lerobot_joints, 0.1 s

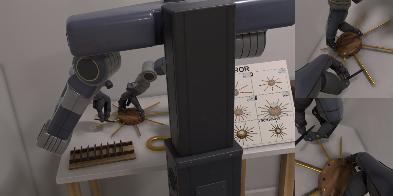R joints 8 72 -105 67 58 -37 36, 545 80 830, -3 1 -100, 76 65 -1, 96, tips 15 -18 120, 21 112 122, 4 110 124, -13 105 121, -27 98 105. L joints 57 38 -69 96 45 -82 -16, 474 205 863, -15 11 -98, -78 59 18, 1, tips 15 -39 124, 24 -55 125, 7 -55 125, -10 -43 56, -22 -42 51. Torso joints 603. Base. Camera -773 248 1479, 90 -17 -40, -22 -97 -9
{"right_j1.pos": 8.3, "right_j2.pos": 72.4, "right_j3.pos": -104.7, "right_j4.pos": 67.3, "right_j5.pos": 58.1, "right_j6.pos": -37.2, "right_j7.pos": 36.1, "right_grip.pos": 100, "right_thumb_x.pos": 15.2, "right_thumb_y.pos": -18.2, "right_thumb_z.pos": 120.2, "right_index_x.pos": 20.9, "right_index_y.pos": 111.6, "right_index_z.pos": 121.7, "right_middle_x.pos": 3.6, "right_middle_y.pos": 110.3, "right_middle_z.pos": 123.8, "right_ring_x.pos": -12.9, "right_ring_y.pos": 105.3, "right_ring_z.pos": 121.3, "right_little_x.pos": -27.5, "right_little_y.pos": 98.4, "right_little_z.pos": 105.4, "left_j1.pos": 56.8, "left_j2.pos": 38.3, "left_j3.pos": -69.4, "left_j4.pos": 96.3, "left_j5.pos": 44.8, "left_j6.pos": -82.1, "left_j7.pos": -16.0, "left_grip.pos": 1, "left_thumb_x.pos": 14.9, "left_thumb_y.pos": -39.2, "left_thumb_z.pos": 124.0, "left_index_x.pos": 23.9, "left_index_y.pos": -54.6, "left_index_z.pos": 125.2, "left_middle_x.pos": 6.6, "left_middle_y.pos": -55.4, "left_middle_z.pos": 124.5, "left_ring_x.pos": -9.8, "left_ring_y.pos": -42.9, "left_ring_z.pos": 55.7, "left_little_x.pos": -21.9, "left_little_y.pos": -41.6, "left_little_z.pos": 50.9, "t1.pos": 602.5, "forward.pos": 0.0, "left.pos": 0.0, "turn_left.pos": 0.0}

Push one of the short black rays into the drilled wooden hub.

{"right_j1.pos": 8.0, "right_j2.pos": 72.4, "right_j3.pos": -104.9, "right_j4.pos": 67.6, "right_j5.pos": 58.9, "right_j6.pos": -37.5, "right_j7.pos": 35.4, "right_grip.pos": 100, "right_thumb_x.pos": 14.5, "right_thumb_y.pos": -4.2, "right_thumb_z.pos": 123.3, "right_index_x.pos": 20.9, "right_index_y.pos": 95.9, "right_index_z.pos": 127.5, "right_middle_x.pos": 3.9, "right_middle_y.pos": 103.8, "right_middle_z.pos": 125.2, "right_ring_x.pos": -11.9, "right_ring_y.pos": 103.0, "right_ring_z.pos": 122.0, "right_little_x.pos": -28.0, "right_little_y.pos": 100.3, "right_little_z.pos": 104.4, "left_j1.pos": 51.7, "left_j2.pos": 40.9, "left_j3.pos": -66.0, "left_j4.pos": 91.0, "left_j5.pos": 41.8, "left_j6.pos": -81.4, "left_j7.pos": -7.9, "left_grip.pos": 0, "left_thumb_x.pos": 16.6, "left_thumb_y.pos": -51.7, "left_thumb_z.pos": 119.3, "left_index_x.pos": 22.8, "left_index_y.pos": -47.9, "left_index_z.pos": 122.6, "left_middle_x.pos": 6.1, "left_middle_y.pos": -49.9, "left_middle_z.pos": 121.9, "left_ring_x.pos": -9.9, "left_ring_y.pos": -43.2, "left_ring_z.pos": 55.5, "left_little_x.pos": -21.5, "left_little_y.pos": -41.6, "left_little_z.pos": 50.9, "t1.pos": 602.3, "forward.pos": 0.1, "left.pos": -0.2, "turn_left.pos": 0.0}
